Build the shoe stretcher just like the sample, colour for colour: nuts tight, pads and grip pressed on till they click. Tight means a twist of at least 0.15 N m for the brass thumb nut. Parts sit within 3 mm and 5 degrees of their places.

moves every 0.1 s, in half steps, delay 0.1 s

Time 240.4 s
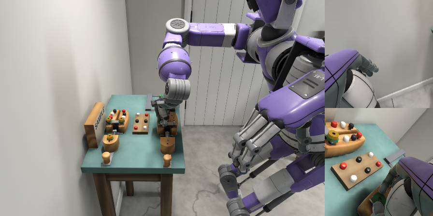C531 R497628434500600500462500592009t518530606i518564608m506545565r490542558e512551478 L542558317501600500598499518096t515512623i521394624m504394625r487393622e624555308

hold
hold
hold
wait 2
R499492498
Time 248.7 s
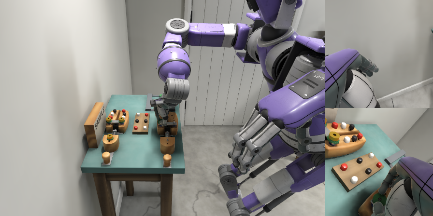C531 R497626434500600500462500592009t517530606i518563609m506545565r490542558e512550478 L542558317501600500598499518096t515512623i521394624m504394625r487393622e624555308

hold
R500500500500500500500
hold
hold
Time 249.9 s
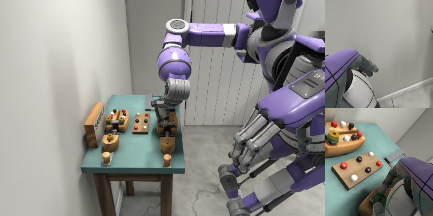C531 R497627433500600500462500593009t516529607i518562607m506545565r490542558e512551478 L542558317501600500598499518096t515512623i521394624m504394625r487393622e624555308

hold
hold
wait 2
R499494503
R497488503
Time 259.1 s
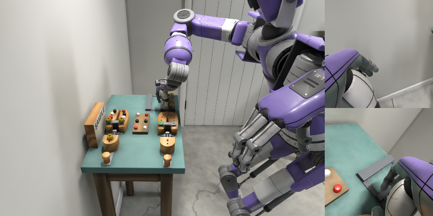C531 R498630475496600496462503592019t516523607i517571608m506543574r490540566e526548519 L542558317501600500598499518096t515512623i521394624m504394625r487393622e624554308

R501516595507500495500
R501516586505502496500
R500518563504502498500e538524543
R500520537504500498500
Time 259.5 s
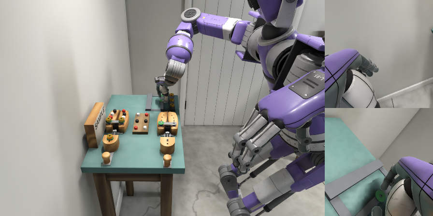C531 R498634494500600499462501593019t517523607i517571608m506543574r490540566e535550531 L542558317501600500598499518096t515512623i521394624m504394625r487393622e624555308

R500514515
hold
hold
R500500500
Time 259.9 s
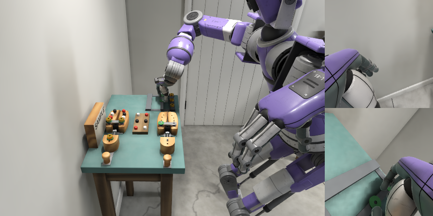C531 R498636497500600500462500592019t517523607i517571608m506543574r490540566e536551532 L542558317501600500598499518096t515512623i521394624m504394625r487393622e624555308

hold
R500504500
R500508500
R502510499
R501510497
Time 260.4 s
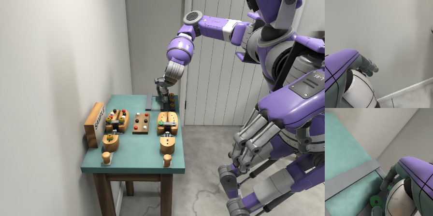C531 R498637497500600501462500592019t517523607i517571608m506543574r490540566e536552531 L542558317501600500598499518096t515512623i521394624m504394625r487393622e624555308

R499510498
R500510500
hold
hold
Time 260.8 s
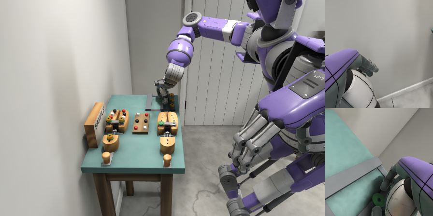C531 R498639497500600501462500592019t516523607i517571607m506543574r490540566e535553531 L542558317501600500598499518096t515512623i521394624m504394625r487393622e624555308

hold
Rt501505500i500495500
hold
hold
Ri500495500
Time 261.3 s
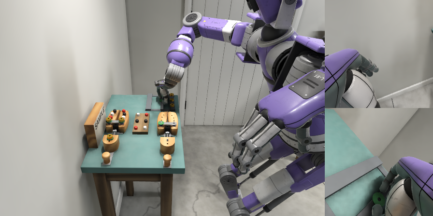C531 R498639497500600501462500592013t517527606i517567608m506543574r490540566e536553531 L542558317501600500598499518096t515512623i521394624m504394625r487393622e624555308

hold
Rt500502500i500495500
Rt500503500i501495500
Rt500503500i501495500
Rt500500499i500498499
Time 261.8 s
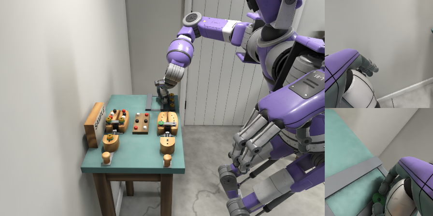C531 R498639497500600501462500592009t517529607i518562608m506543574r490540566e536553531 L542558317501600500598499518096t515512623i521394624m504394625r487393622e624555308

Rt500503498i500497498m500500498r500500497
R500496500m500500497
R500480500t501505498i501495498m500500497r500500497
R501466487t500504498m500500497r500500497
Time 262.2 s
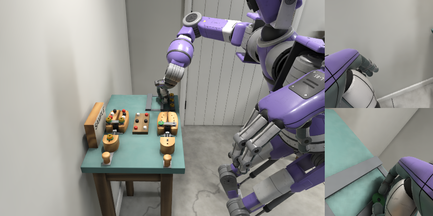C531 R498638497500600501462500592009t518529607i518563608m506543571r490541563e536552531 L542558317501600500598499518096t515512623i521394624m504394625r487393622e624555308

R509464459
R514470431500500500500m500500497r500500497
R517476411
R519482401m500500497r500501498e444498428
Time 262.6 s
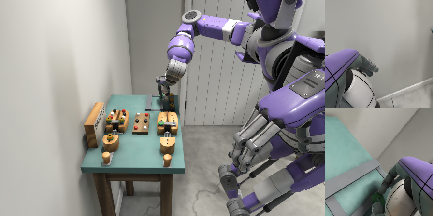C531 R500631487500600500462500593009t518529607i518563608m506543568r490541560e530550524 L542558317501600500598499518096t515512623i521394624m504394625r487393622e624555308

R521486396e443502416
R521486396e448500413
R520486398m500501498r500501498e453484405
R520486398e459470392
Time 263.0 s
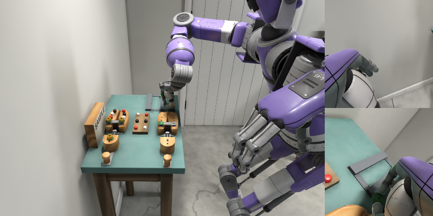C531 R504628465500600501462499593009t518529607i518563608m506543566r490542559e518549505 L542558317501600500598499518096t515512623i521394624m504394625r487393622e624555308

R519486396e468466388
R521486400e479462387
R520486407e489472401
R516492424e494490424
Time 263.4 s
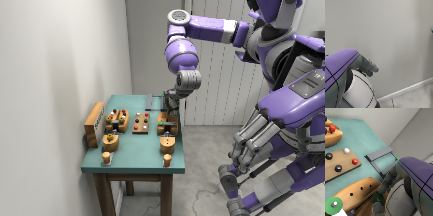C531 R509625443500600501462499593009t518529607i518563608m506544564r490542557e513543481 L542558317501600500598499518096t515512623i521394624m504394625r487393622e623555308

R510502450
R504510474
R502506490498500501500
hold
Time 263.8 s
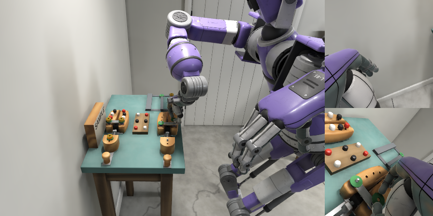C531 R510625434500600501462499593009t518529607i518563608m506544564r490542557e513544474 L542558317501600500598499518096t515512623i521394624m504394625r487393622e624555308

R500500500
hold
R498502501
R500504500
R500506500502500499500
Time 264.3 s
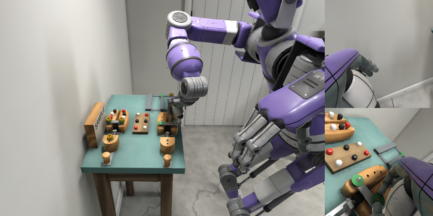C531 R510626434500600500462500593009t518529607i518563608m506544564r490542557e513544474 L542558317501600500598499518096t515512623i521394624m504394625r487393622e624555308

R500506500
R502506499
R502506499
R500506500
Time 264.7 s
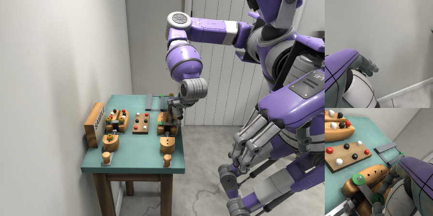C531 R511627434500600501462499593009t518529607i518563608m506544564r490542557e513545474 L542558317501600500598499518096t515512623i521394624m504394625r487393622e624555308

R500500500
hold
hold
hold
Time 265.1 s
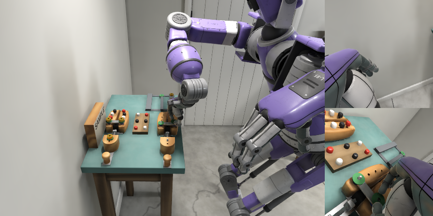C531 R511627434500600501462499593009t518529607i518563608m506544564r490542557e513545474 L542558317501600500598499518096t515512623i521394624m504394625r487393622e624555308

hold
hold
hold
R501500502
hold
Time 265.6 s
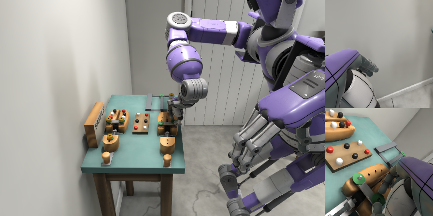C531 R511627434500600501462499593009t518529607i518563608m506544564r490542557e513545474 L542558317501600500598499518096t515512623i521394624m504394625r487393622e624555308

hold
R500502500
hold
R500504500
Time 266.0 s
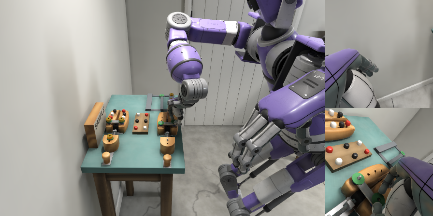C531 R511627434500600501462499593009t518529607i518563608m506544564r490542557e513545474 L542558317501600500598499518096t515512623i521394624m504394625r487393622e624555308

R500506500
R500506500
R500506500
R500506500
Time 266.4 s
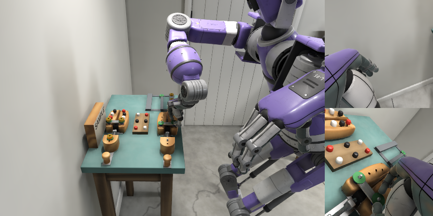C531 R511628434500600501462499593009t518529607i518563608m506544564r490542557e513546474 L542558317501600500598499518096t515512623i521394624m504394625r487393622e624555308

R500504500
R500502500
hold
hold
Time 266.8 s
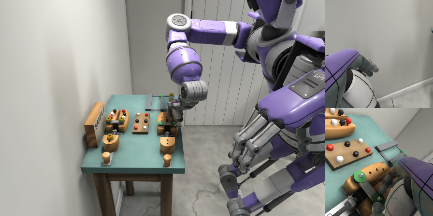C531 R511629434500600501462499593009t518529607i518563608m506544564r490542557e513546474 L542558317501600500598499518096t515512623i521394624m504394625r487393622e624555308

Rt499503499i501495498
Rt499501499i500498499
Rt500499500i500501500
hold
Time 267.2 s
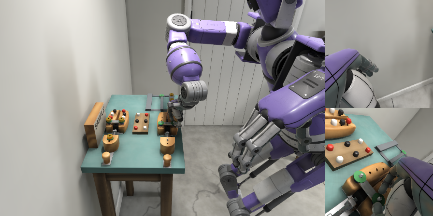C531 R511629434500600501462499593010t517529607i518563608m506544564r490542557e513546474 L542558317501600500598499518096t515512623i521394624m504394625r487393622e624555308

Rt500498500i500502500
Rt500494500i499506500m500499503r500499503
Rt499494501i499507500m500500506r500499505
Rt499496499i499506499m500500506r500499505
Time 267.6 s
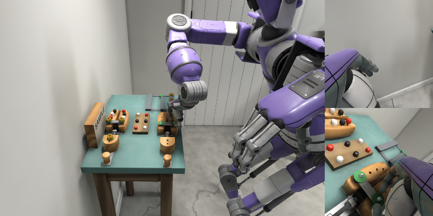C531 R511629434500600501462499593017t517524607i517568608m506544567r490541559e513546474 L542558317501600500598499518096t515512623i521394624m504394625r487393622e624555308

Rm500500506r500499505
Rt500500499m500500504r500499504
Rm500500503r500499503
R500488500r500500502
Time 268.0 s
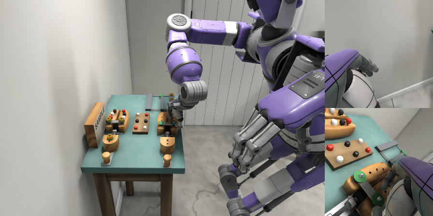C531 R511629434500600501462499593020t517523606i517571607m506544573r490540565e513546474 L542558317501600500598499518096t515512623i521394624m504394625r487393622e624555308

R501472502
R496470526
R489484557
R484498585
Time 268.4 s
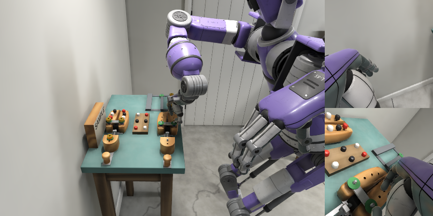C531 R510624440500600501462499593020t517523606i517571607m506544574r490540566e513542480 L542558317501600500598499518096t515512623i521394624m504394625r487393622e624555308

R485512598
R482518603
R482518603
R481518605e533492588
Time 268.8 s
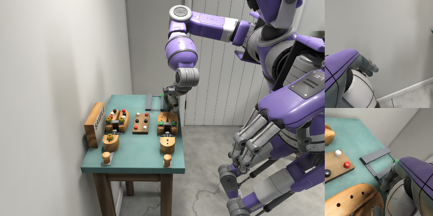C531 R506627461500600501462499593020t517523606i517571607m506544574r490540566e517541500 L542558317501600500598499518096t515512623i521394624m504394625r487393622e624555308

R481520605
R482518603e547514595
R482518603e558530602 Le500498500
R483520605500500500500e568542599
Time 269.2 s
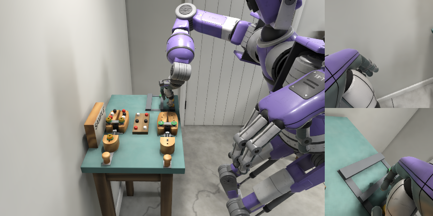C531 R502631483500600500462500593020t517523606i517571607m506544574r490540566e527544520 L542558317501600500598499518096t515512623i521394624m504394625r487393622e623555308

R481520605e576546594
R483518598e576544579
R485516589
R487514573
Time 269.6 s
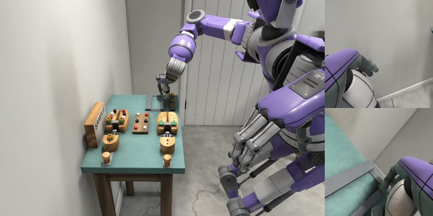C531 R498635505501600500462500592020t517523606i517571607m506544574r490540566e543552537 L542558317501600500598499518096t515512623i521394624m504394625r487393622e624555308

R490508550e538518528
R496504526
R499502509
hold
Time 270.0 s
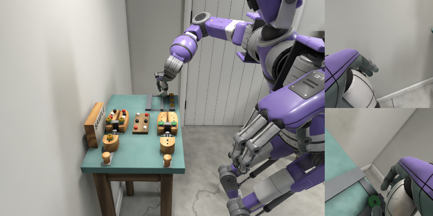C531 R497636512500600500462500592020t517523606i517571607m506544574r490540566e548554541 L542558317501600500598499518096t515512623i521394624m504394625r487393622e624555308

hold
R500502500
R500506500
R499508498
R498510496498500501500
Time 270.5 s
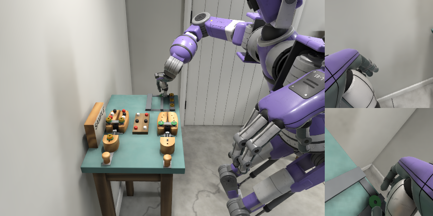C531 R497637511500600500462500593020t517523606i517571607m506544574r490540566e548555541 L542558317501600500598499518096t515512623i521394624m504394625r487393622e624555308

R499510498
R500510500
R500508500
hold
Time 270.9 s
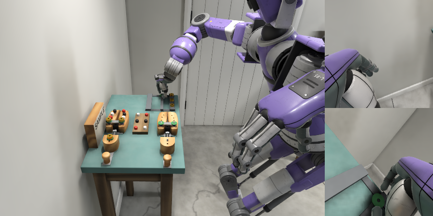C531 R497639511500600500462500592020t517523606i517571607m506544574r490540566e547556540 L542558317501600500598499518096t515512623i521394624m504394625r487393622e624555308

hold
Rt500501500i500499500
Rt501505500i501495500
hold
Ri500495500
Ri500495500
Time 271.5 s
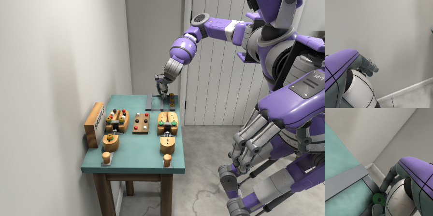C531 R497639511500600500462500592013t518527606i517567607m506544574r490540566e547556540 L542558317501600500598499518096t515512623i521394624m504394625r487393622e624555308

Rt500501500i500495500
Rt500502500i501495500
Rt500503500i501495500
Rt500499500i500499500
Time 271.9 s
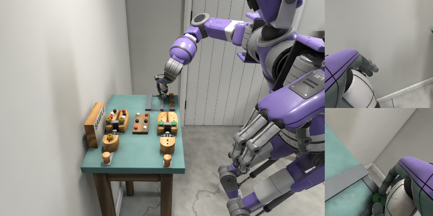C531 R497639511500600500462500593010t518528607i518562608m506544574r490540566e547556540 L542558317501600500598499518096t515512623i521394624m504394625r487393622e624555308

Rt500502499i500498499m500500499r500500499
Rt500503498i500497498m500500497r500500497
R500488500t500505498i500496498
R501470497i501495498m500500497r500500497
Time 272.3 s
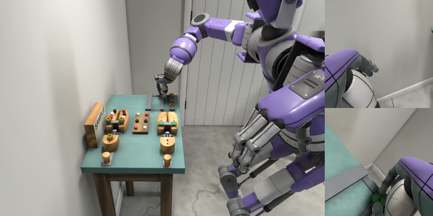C531 R497638511500600500462500593009t518529606i518563608m506544571r490540564e547555540 L542558317501600500598499518096t515512623i521394624m504394625r487393622e624555308

R501462471m500500497r500500497
R503468440m500500497
R504476412m500500497r500500497
R506484396
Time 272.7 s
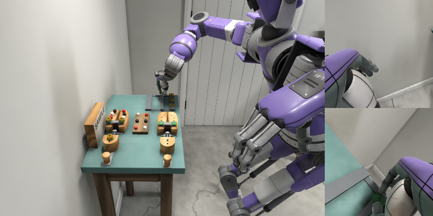C531 R498631500500600500462500592009t518529607i518563608m506544568r490540560e542554536 L542558317501600500598499518096t515512623i521394624m504394625r487393622e624555308

R507490388m500500497r500501498e424502428
R507490388e427502418
R507490387e431502412
R507490388t500503498m500501499r499501499e435488402
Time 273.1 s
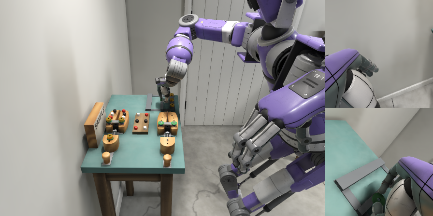C531 R499629476499600500462500593009t518529607i518563608m506544565r490541558e526554520 L542558317501600500598499518096t515512623i521394624m504394625r487393622e624555308

R507490388e439470387
R507486388e449458385
R507488388e461466382
R506490391e473486390
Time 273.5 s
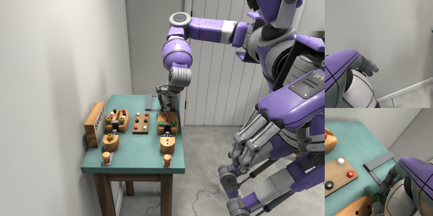C531 R501627453500600500462500593010t518529607i518563608m506545564r489542558e515547495 L542558317501600500598499518096t515512623i521394624m504394625r487393622e624555308

R506488389
R508490390
R508490390
R506490391e501532409
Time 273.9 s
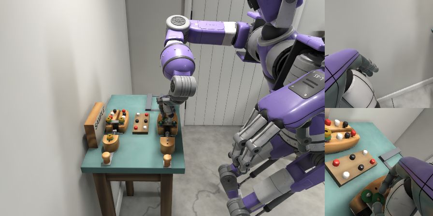C531 R502624429500600500462500593010t518529607i518563608m506545564r489542558e512549473 L542558317501600500598499518096t515512623i521394624m504394625r487393622e624555308

R508490395e506556417
R507494404e512560426
R503510436e512548447
R502526469e509540470
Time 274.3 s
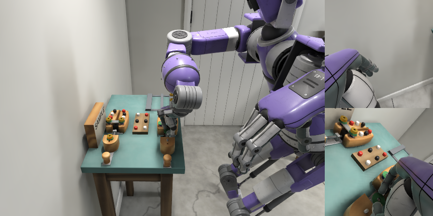C531 R504624409500600500462500593010t518529607i518563608m506545564r489542558e515560457 L542558317501600500598499518096t515512623i521394624m504394625r487393622e624555308

R501522491
R499510498
hold
hold
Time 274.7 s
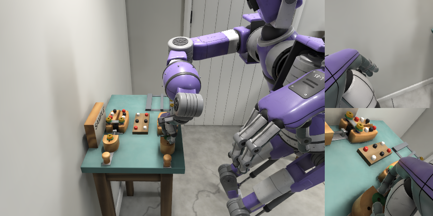C531 R504627408500600500462500593010t518529607i518563608m506545564r489542558e515563456 L542558317501600500598499518096t515512623i521394624m504394625r487393622e624555308

hold
R501502502
R501506502
R500508500
R498506501e502514504
R500504500e502518504
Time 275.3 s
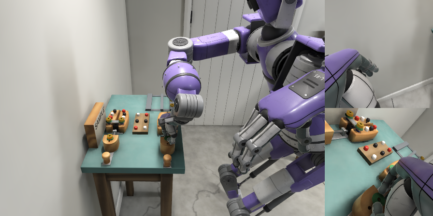C531 R504628408500600500462500592010t518529607i518563608m506545564r489542558e515564456 L542558317501600500598499518096t515512623i521394624m504394625r487393622e624555308

R501506502e502514504
R500506500e501510502
R500506500
R500508500
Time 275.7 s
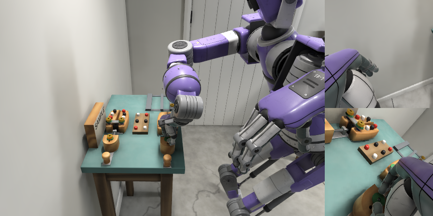C531 R504629408500600500462500592010t518529607i518563608m506545564r489542558e515567457 L542558317501600500598499518096t515512623i521394624m504394625r487393622e624555308

R500508500
R500506500
hold
R500502500
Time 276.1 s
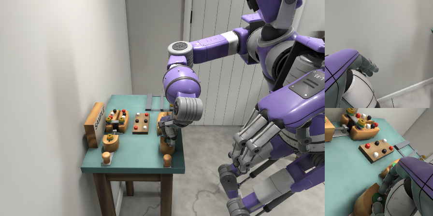C531 R504630408500600500462500593010t518529607i518563608m506545564r489542558e516567457 L542558317501600500598499518096t515512623i521394624m504394625r487393622e624555308

hold
Rt500502499i501495498
Rt499501499i500498499
Rt500499500i500501500
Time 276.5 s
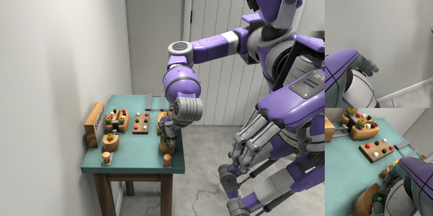C531 R504630408500600500462500593010t518529607i518563608m506545564r489542558e516567457 L542558317501600500598499518096t515512623i521394624m504394625r487393622e624555308

hold
Rt500498500i500502500
Rt500497500i500503501
Rt499495500i499507500
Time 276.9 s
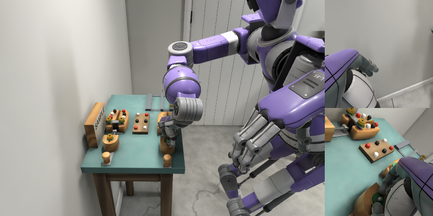C531 R504630408500600500462500593012t518528607i518564608m506545564r489542558e516567457 L542558317501600500598499518096t515512623i521394624m504394625r487393622e624555308

Ri498508500m500499505r500499504
Ri498508500m500500506r500499505
Rm500500506r501499506
R500500500m500499505r501499505
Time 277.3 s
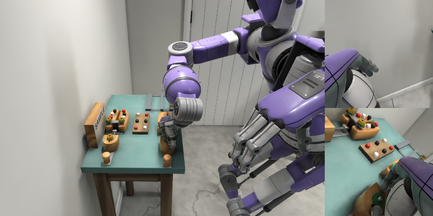C531 R504630408500600500462500592020t517523607i517572607m506544569r489541562e516567457 L542558317501600500598499518096t515512623i521394624m504394625r487393622e624555308

R500490500m500499504
R499478503i500500501
R484480520i500498500
R467492540503500501500i500497500
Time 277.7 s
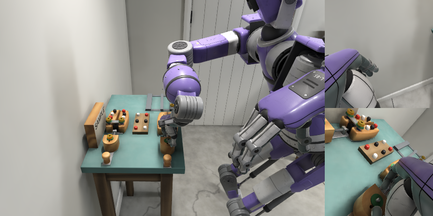C531 R503628409500600500462500592020t517523607i516573608m506543574r490540566e515565458 L542558317501600500598499518096t515512623i521394624m504394625r487393622e624555308

R454504556
R446510568505500502500e490468548
R443512572505500502500i500499500e491446541
R443510570505500502500e494456537
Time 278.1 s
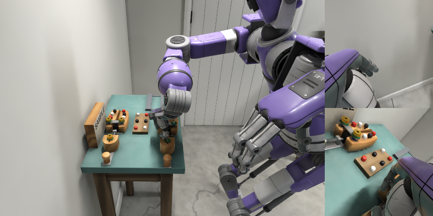C531 R493629422498600502462497592019t517523607i517570608m506543574r490540566e513559468 L542558317501600500598499518096t515512623i521394624m504394625r487393622e624555308

R445510566e496480543
R453510559503500501500
R468512542503500501500
R481516523
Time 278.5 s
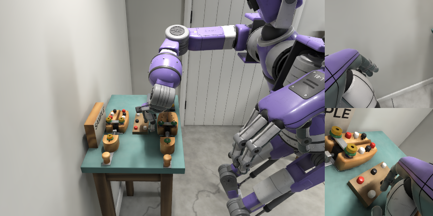C531 R482631435498600505462495592018t517523607i517570608m506543574r490540566e512556475 L542558317501600500598499518096t515512623i521394624m504394625r487393622e624555308

R493514509
hold
hold
R500500500
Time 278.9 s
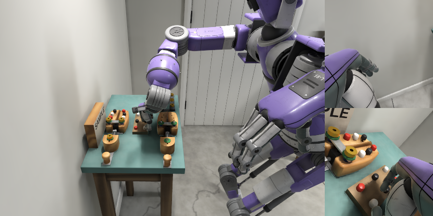C531 R481633437498600505462494592018t517523607i517570608m506543574r490540566e512557476 L542558317501600500598499518096t515512623i521394624m504394625r487393622e624555308

Rt500501500i500498500
R500504500t500501499
R500508500t500504499i500496499m500500498r500500498
R501510497t500503500i500498500m500500501r500500501
R501508497t500501500i500498499m500500501r499500500
R500508500i500500501r500500501
